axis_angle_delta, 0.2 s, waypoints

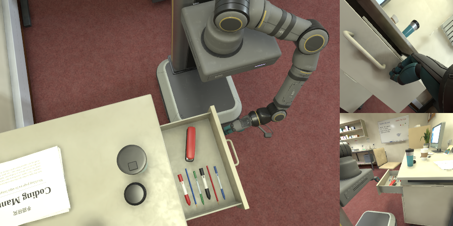R 347 -34 67, 0 -61 -79, 0 -79 61, 0, tips 11 34 103, 19 40 105, 4 40 104. Camera 499 -312 1125, -27 7 -96, 27 96 0

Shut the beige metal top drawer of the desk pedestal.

position: 0.0 -4.2 0.1; rotation: 0.86 -0.49 0.15 0.1; gripper: 0.1; thumb: 0.1 0.3 -0.1; index: -0.1 0.1 0.0; middle: 0.0 0.1 0.1
